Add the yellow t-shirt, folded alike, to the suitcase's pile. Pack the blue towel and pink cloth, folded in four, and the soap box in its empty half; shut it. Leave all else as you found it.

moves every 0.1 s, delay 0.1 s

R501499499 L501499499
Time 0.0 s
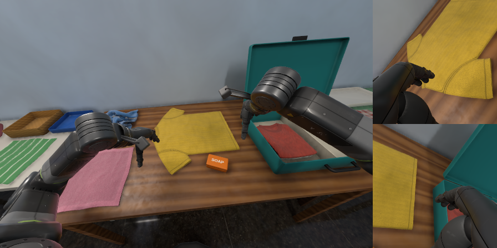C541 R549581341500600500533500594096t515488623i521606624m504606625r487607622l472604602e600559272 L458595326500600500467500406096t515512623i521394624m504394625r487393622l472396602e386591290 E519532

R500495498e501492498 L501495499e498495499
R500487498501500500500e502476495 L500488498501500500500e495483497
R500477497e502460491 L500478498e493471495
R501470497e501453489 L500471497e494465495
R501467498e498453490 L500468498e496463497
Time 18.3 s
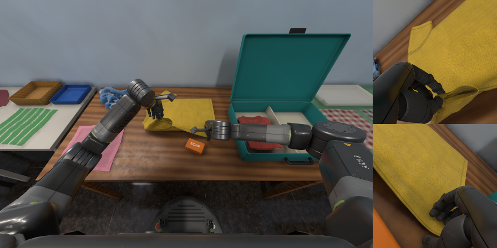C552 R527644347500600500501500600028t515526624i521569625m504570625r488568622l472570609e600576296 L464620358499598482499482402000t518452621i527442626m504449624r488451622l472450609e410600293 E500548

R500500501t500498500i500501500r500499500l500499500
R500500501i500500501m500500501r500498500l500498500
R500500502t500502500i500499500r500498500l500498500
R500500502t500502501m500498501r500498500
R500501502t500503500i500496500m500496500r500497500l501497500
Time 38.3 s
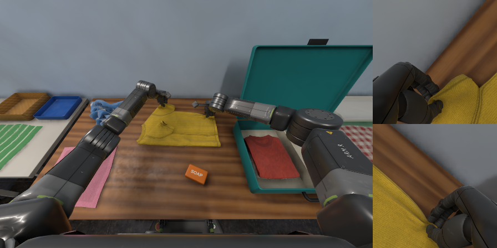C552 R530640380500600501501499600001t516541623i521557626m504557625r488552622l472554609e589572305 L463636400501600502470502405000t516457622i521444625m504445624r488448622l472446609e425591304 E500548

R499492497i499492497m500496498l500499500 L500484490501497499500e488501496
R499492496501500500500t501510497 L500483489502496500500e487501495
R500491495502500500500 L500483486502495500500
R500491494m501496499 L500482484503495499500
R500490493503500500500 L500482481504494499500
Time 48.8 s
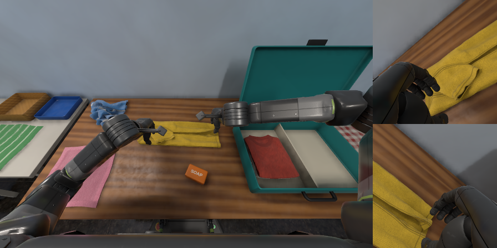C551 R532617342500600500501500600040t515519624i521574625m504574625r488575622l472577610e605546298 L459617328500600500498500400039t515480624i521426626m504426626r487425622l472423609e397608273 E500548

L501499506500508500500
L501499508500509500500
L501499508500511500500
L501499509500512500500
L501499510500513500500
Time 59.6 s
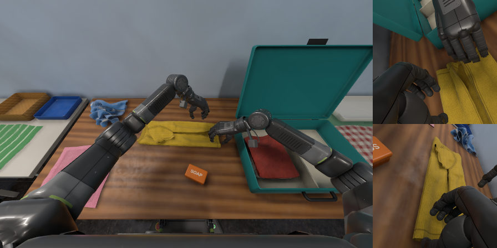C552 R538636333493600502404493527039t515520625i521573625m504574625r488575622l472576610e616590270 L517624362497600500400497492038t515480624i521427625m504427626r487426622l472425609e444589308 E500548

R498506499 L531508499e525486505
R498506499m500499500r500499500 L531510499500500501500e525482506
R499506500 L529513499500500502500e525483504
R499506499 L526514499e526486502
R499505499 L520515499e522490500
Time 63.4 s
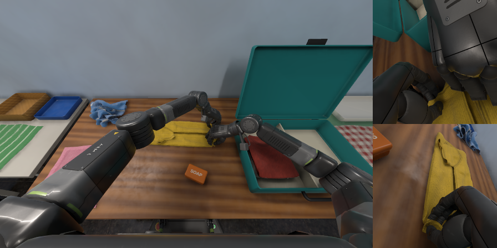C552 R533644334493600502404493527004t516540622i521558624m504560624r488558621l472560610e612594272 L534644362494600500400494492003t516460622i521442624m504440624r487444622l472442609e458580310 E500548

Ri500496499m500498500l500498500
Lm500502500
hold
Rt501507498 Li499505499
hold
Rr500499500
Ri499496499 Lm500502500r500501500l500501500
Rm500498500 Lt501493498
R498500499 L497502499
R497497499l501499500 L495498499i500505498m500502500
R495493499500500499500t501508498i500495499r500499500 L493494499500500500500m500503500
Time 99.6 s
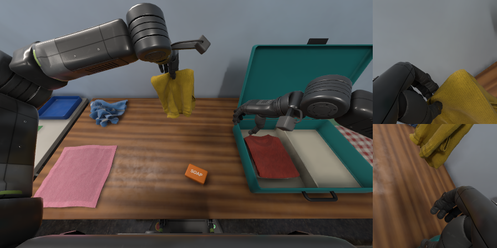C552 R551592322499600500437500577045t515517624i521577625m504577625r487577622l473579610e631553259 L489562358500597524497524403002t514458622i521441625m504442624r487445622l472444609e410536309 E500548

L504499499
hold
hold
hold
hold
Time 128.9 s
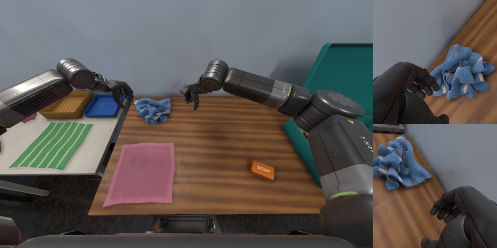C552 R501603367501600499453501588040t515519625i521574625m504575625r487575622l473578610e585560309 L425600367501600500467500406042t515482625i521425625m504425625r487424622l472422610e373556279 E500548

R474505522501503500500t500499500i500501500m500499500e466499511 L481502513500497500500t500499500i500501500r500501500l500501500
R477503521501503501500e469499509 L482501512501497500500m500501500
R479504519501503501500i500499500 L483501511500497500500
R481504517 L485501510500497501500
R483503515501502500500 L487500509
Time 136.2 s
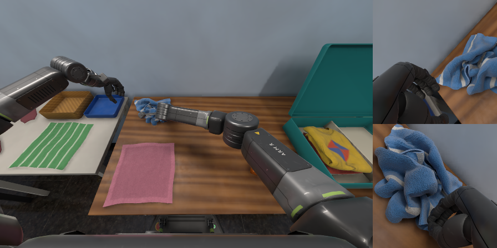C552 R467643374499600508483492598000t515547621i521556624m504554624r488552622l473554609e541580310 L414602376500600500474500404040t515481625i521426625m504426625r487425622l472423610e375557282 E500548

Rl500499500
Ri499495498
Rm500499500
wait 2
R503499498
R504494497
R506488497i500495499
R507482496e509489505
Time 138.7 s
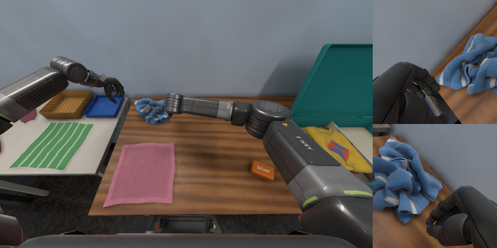C552 R476625368497599511476489597000t515542624i521553626m503551625r487552622l472554610e559573313 L414602376500600500474500404040t515481625i521426625m504426625r487425622l472423610e375557281 E500548

R496499496504502501500i500504500m501506500r500505500l500505500
R496500496504502501500t500494500i500505500m501505500r500505500l500504500
R495500496504502501500t500495500i500505500m500506500r500505500l500506500
R495500496505502501500t500494500i500506500m500506500r500506500l500506500
R494501496505502501500m500505500r500505500l500506500
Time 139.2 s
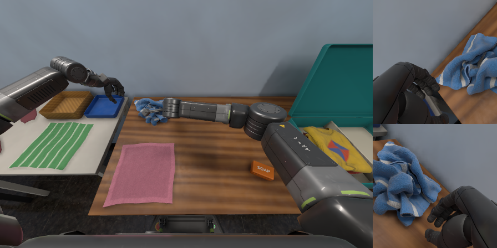C552 R474626367496598518480482596015t515532624i521562625m504562625r487562622l472563610e557574312 L414602376500600500474500404040t515481625i521426625m504426625r487425622l472423610e375557281 E500548

R494502497505502501500t500495500i500505500m500505500r500505500l500505500
R494503498505503501500t500495500i500504500m500505500r500505500l500505500
R494503498506503501500t500495500i500506500m500505500r500505500l500505500
R493503498506503501500t500495500m500504500r500504500l500505500
R493503498506503501500t500495500i500505500m500505500r500505500l500504500
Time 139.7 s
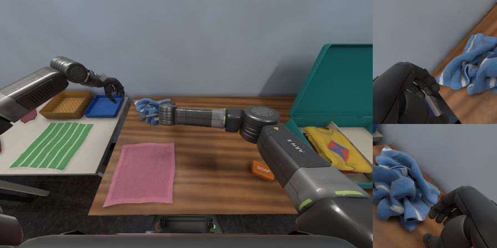C552 R471627367496597526484474595028t515525624i521569625m504569625r487569622l472571610e554577312 L414602376500600500474500404040t515481625i521426625m504426625r487425622l472423610e375557281 E500548

R493504499506504501500t500495500i500504500m500505500r500505500l500505500
R493506499506504501500t500496500i500505500m500505500r500505500l500504500
R492509500507504501500t501495500i500504500m500504500r500504500l500505500
R492512502507504501500i500504500m500504500r500504500l500505500e484518491
R492512503506504501500t500495500i500504500m500504500r500504500l500505499e483521489
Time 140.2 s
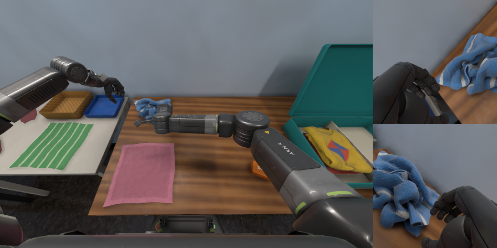C552 R467631368497593536490464593043t515518624i521576625m504576625r487576622l472578610e547582309 L414602376500600500474500404040t515481625i521426625m504426625r487425622l472423610e375557281 E500548

R494513504505504501500t500492500i500508500m500508500r500508500l501506500e484520489
R495511504504503500500m500506500e486515491
R496508504l500503500e489512492
R497505505501501500500l500502500
R499504505
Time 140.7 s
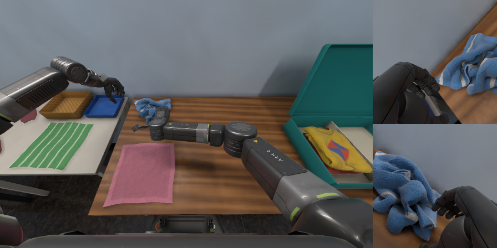C552 R464637371498591542495458591059t515510624i521584625m504584625r487585622l472586609e542590305 L414602376500600500474500404040t515481625i521426625m504426625r487425622l472423610e376557281 E500548

R499503505
R500503504
R500502504
R500501504
R500500503
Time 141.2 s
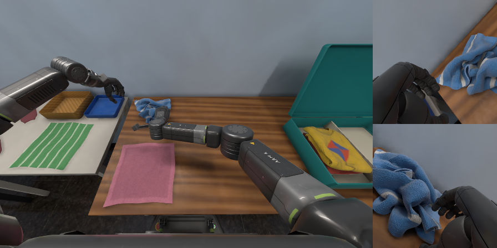C552 R463638373498591542496458591059t515510624i521584625m504584625r487585622l473587610e540590305 L414602376500600500474500404040t515481625i521426625m504426625r487425622l472423610e376557281 E500548

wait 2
Rt500502500i500499500r500499500l500501500
Rt500503500r500497500l500497500
Rt500508500i500496500m500498500r500494500l500494500
Rt500504500i500495500m500495500l500497499
Rl500498499
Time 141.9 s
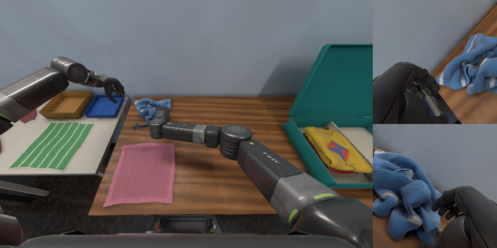C552 R463639374498591542496458591052t515515624i521581625m504583625r487580622l473582610e539590305 L414602376500600500474500404040t515481625i521426625m504426625r487425622l472423610e376557281 E500548

Rt500503500m500499500l500499500
Rt500509499i500496500m500499500r500497500l500496500
Rt500499500i500499500l500496500
Rt500503500i500497500m500497500
Rt500498501
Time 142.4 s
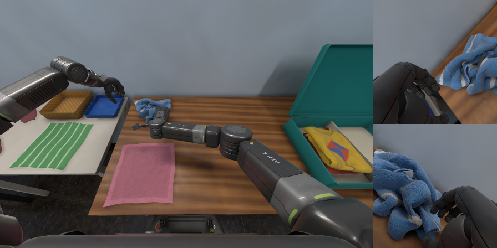C552 R463639374498591542496458591042t515520624i521576625m504578625r487576622l473578609e539590305 L414602376500600500474500404040t515481625i521426625m504426625r487425622l472423610e375557281 E500548

Rt500502500m500499500r500496500l500497500
Rt500507499i500496500m500498500
Rt500502500i500497500m500495500
Rt500504500m500498500
Rt500498500i500499500m500498500l500499500
Rt500499500r500496500l500495500
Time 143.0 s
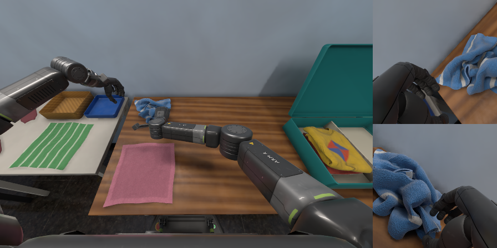C552 R463639374498591542496458591034t515524624i521572625m504574625r487573622l472575609e539590305 L414602376500600500474500404040t515481625i521426625m504426625r487425622l472423610e375557281 E500548

Rt500504500i500497500m500498500r500495500l500495500
Rt500501500m500498500r500498500l500498500
Rt500502500i500499500m500499500r500498500l500498500
Rt500507498i500496499m500497499r500497500l500497500
Rt501514497i500493498m500496499
Rt501513497i500493498m500496499
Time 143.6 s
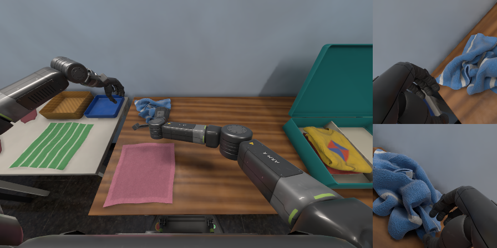C552 R463639374498591542496458591025t515529623i521567625m504570625r487567622l472569609e539590305 L414602376500600500474500404040t515481625i521426625m504426625r487425622l472423610e375557281 E500548

Rt501509498i500495499m500497500r500498500l500498500
Rt500505499i500496500m500497500r500497500l500497500
Rm500497500l500497500
Rt500503500i500497500m500497500r500497500l500497500
Rt500504499i500496499m500497499r500497500l500497500
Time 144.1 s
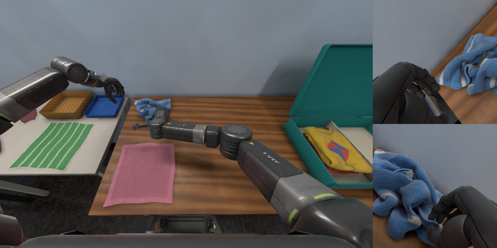C552 R463639374498591542496458591007t516541621i521560624m504564624r487562622l472564609e539590305 L414602376500600500474500404040t515481625i521426625m504426625r487425622l472423610e375557281 E500548

Rt500504499m500497500
Rt500504499i499495499m500497500r500498500l500498500
hold
Rt500505498m500497499r500498500l500498500
Rt500506498i500494498r500498500
Rl501498500
Ri500494499
hold
Rm500498500r500499500
Rt500507498i500494498m500497500l500499500
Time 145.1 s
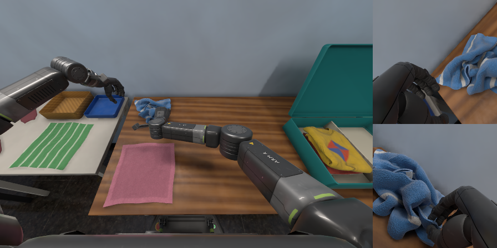C552 R463639374498591542496458591004t516541622i521560625m504560625r488556622l473558609e539590305 L414602376500600500474500404040t515481625i521426625m504426625r487425622l472423610e375557281 E500548

Rr500499500
Rt500508498i500493498r500499500
Rm500497499r500499500l500499500
Rt500508497r500499500
Rt500509497i499492497m500496499r500498500l500498500
hold
R502499499i500491497
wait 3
R502494499501499500500 L502498498501501500500
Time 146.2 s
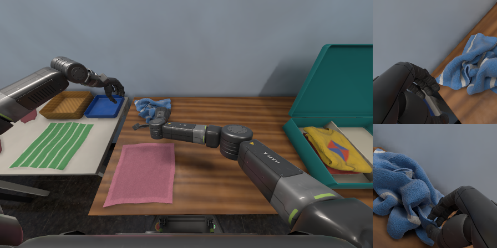C552 R463639374498591542496458591003t517541622i521560625m504559625r488554622l473556609e540590305 L414602376500600500474500404040t515481625i521426625m504426625r487425622l472423610e375557281 E500548

R503489499 L503497496501501499500
R504484500501499500500 L503497495502501499500
R505483500501499501500 L503497494502502499500
R506482500502499501500 L503497494503502499500
R506480500502498500500 L504496494503502498500
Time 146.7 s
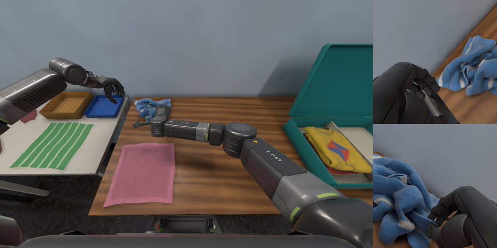C552 R465632374497590544494456590003t517541622i521560625m504559625r488554622l473556609e543588306 L415601375502600503471503404040t515481625i521426625m504426625r487425622l472423610e374557279 E500548

R506479501502498500500 L504496494503502498500
R506478501502498500500e510489507 L504496494503503498500
R507477500502498500500 L504496493503503498500
R508475500502498500500 L504496492503503498500
R508473500502498500500 L505496492504503498500
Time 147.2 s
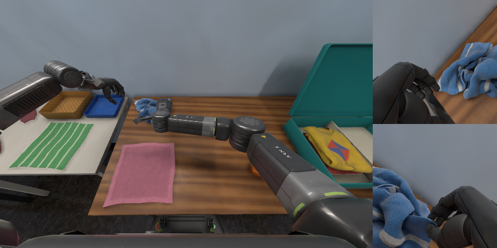C552 R468620374495588547491453588003t517541622i521560625m504560625r488554622l473556609e549584309 L417600372506599508467510406040t515481625i521426625m504426625r487425622l472423610e372557275 E500548

R509472501502498501500 L505496491504503498500
R509472500503498501500 L506496491504503497500
R510471501503497501500e513486505 L505496491504503497500
R509471500503497500500e513484505 L505495491504504497500
R510469500503497500500e514484505 L506495491504504497500
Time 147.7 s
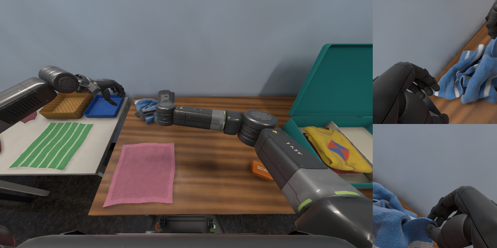C552 R471607375493586550487449585003t517542622i521560625m504559625r488554622l473556609e556578311 L419598368511598514462518409040t515481625i521426625m504426625r487425622l472423610e369558270 E500548

R511469499503497500500e514487504 L506496490504504497500
R512467499503497501500e515486504 L506495490505504497500
R512467499503497501500t500509497e515485503 L506494490505504497500
R512466499504497501500 L506495490505504497500
R513466499504497501500i499490497 L506496489505504497500
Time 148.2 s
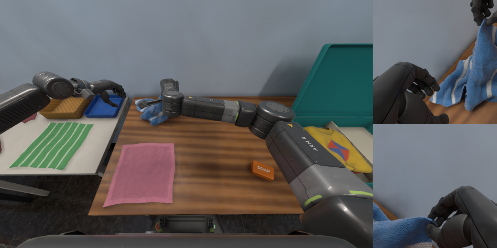C552 R476594375490584554484445582003t517542622i522560625m504559625r488554622l473556609e564571313 L421597365517596521458526413040t515481625i521426625m504426625r487425622l472423610e366558265 E500548

R513465499504497501500 L506496489505504497500
R514466498504497501500r500499500l500499500 L506495489505504497500
R514465498504497501500m500496499e517483500 L506495489505505497500
R514466498504496501500e518482500 L506495489505505497500
R515464499505496501500t500510496e518483499 L507495489505505497500
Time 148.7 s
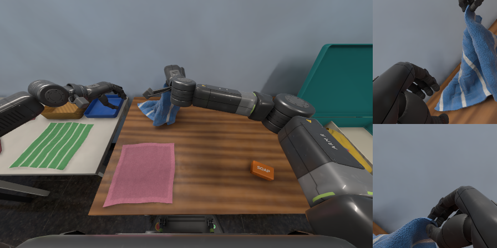C552 R482577375485580559481440577003t517542623i521560626m504559625r488553622l473555609e572564313 L424595360523593527453535419040t515481625i521426625m504426625r487425622l472423610e364557259 E500548

R515466499505497501500m501496498e518486498 L507495490505504497500
R515465499505497502500i499489497e517486497 L506494490505504496500
R515467498504497502500e517486496 L506495489505505496500
R516466498504496502500 L506496489505505497500
R516466499504496501500r500499500l500499500 L507496489505505497500
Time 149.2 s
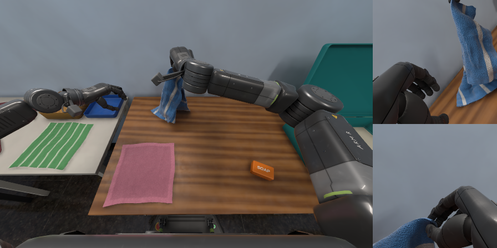C552 R489561375480575563478433571003t517541623i521559626m504558625r488553622l473555609e581557311 L426593356531589533450545426040t515481625i521426625m504426625r487425622l472423610e363557254 E500548

R516468499505497501500 L507495490505504497500
R517468499504497502500 L506495490505504497500
R517468498504497502500 L506495490505504497500
R516469498504497502500i500489496e517486493 L506496490505504497500
R516470498504497501500 L506496490505504497500
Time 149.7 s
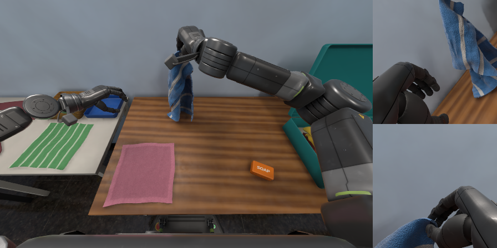C552 R496545375474569568476428565002t517541623i521559626m504558625r488552622l472554609e589552308 L429591351538584538447554434040t515481625i521426625m504426625r487425622l472423610e362557250 E500548

R517471497504497501500 L506496490504504497500
R517471496503497501500 L506495491504504497500
R517473496503497502500 L505496491504504497500
R516473495504497502500 L505496491504504497500
R516476495503497502500 L505496491504503498500
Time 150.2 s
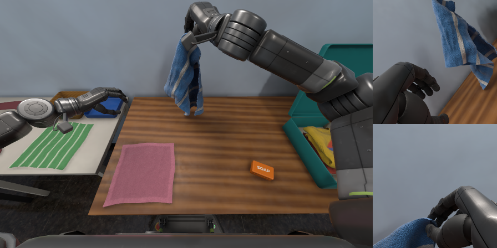C552 R503533374470565570474424560002t517542623i521559626m504558625r488552622l472554609e596547304 L431590347545580541446560441040t515481625i521426625m504426625r487425622l472423610e361556246 E500548

R516476495503498501500 L505496492504503498500
R515477495503498501500e512488491 L505496493504503498500
R515478495503498501500e512490491 L505497493504503498500
R514480496502498501500e510492492 L505496493504503498500
R513482496502498501500e510496492 L504497494503503498500
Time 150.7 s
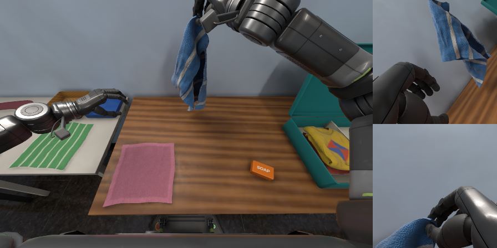C552 R510522372466561571473421555002t517542622i521560626m504558625r488552622l472554609e602543300 L433588344550575544446566448040t515481625i521426625m504426625r487425622l472423610e361556244 E500548

R512483496502498502500 L504497495503503498500
R512484496502498502500 L504498494
R512485496502498501500 L504498494502502499500
R511485496502499501500 L503497495503502499500
R510486496502499501500 L503498495503502498500
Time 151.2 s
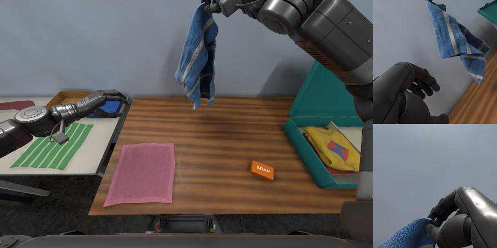C552 R514515371463559572473419552002t517542622i521560626m504558625r488552622l472554609e605541297 L435587342553572545445569453040t515481625i521426625m504426625r487425622l472423610e361559243 E500548

R509488497 L502497496
R507492498501499500500 L502498497501501499500
hold
hold
hold
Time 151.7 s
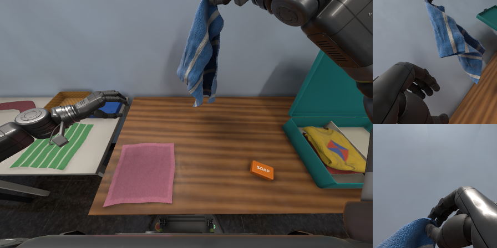C552 R516512371462558572473418551002t517542622i521560626m504558625r488552622l472554609e607540296 L435587341555570545446571455040t515481625i521426625m504426625r487425622l472423610e361561242 E500548

hold
hold
hold
hold
hold
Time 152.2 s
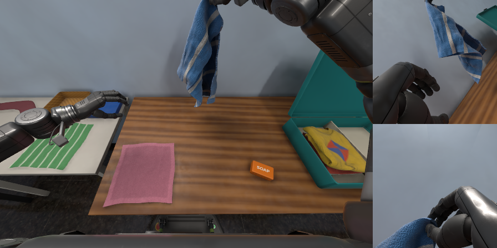C552 R516512371462558572473418551002t517542622i521560626m504558625r488552622l472554609e607540296 L435587341555571545446571455040t515481625i521426625m504426625r487425622l472423610e361561242 E500548

hold
hold
hold
hold
hold
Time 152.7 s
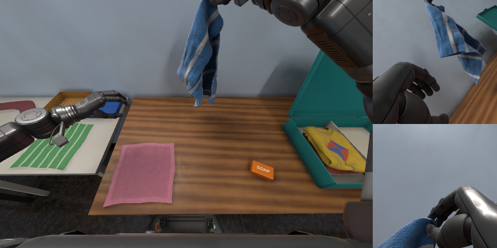C552 R516512371462558572473418551002t517542622i521560626m504558625r488552622l472554609e607540296 L435587341555571545446571455040t515481625i521426625m504426625r487425622l472423610e361561242 E500548

hold
hold
hold
hold
hold
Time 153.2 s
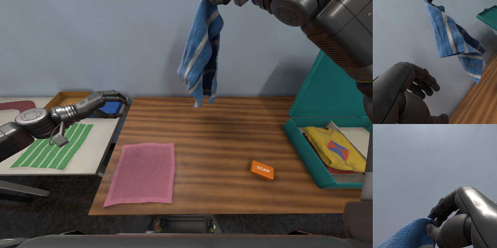C552 R516512371462558572473418551002t517542622i521560626m504558625r488552622l472554609e607540296 L435587341555571545446571455040t515481625i521426625m504426625r487425622l472423610e361561242 E500548

hold
hold
hold
hold
hold
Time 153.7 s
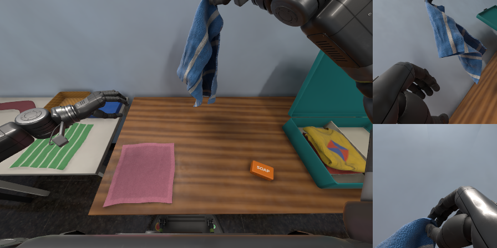C552 R516512371462558572473418551002t517542622i521560626m504558625r488552622l472554609e607540296 L435587341555571545446571455040t515481625i521426625m504426625r487425622l472423610e361561242 E500548

hold
hold
hold
hold
hold
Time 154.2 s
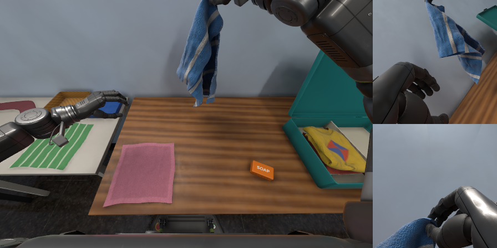C552 R516512371462558572473418551002t517542622i521560626m504558625r488552622l472554609e607540296 L435587341555571545446571455040t515481625i521426625m504426625r487425622l472423610e361561242 E500548

hold
hold
hold
hold
hold
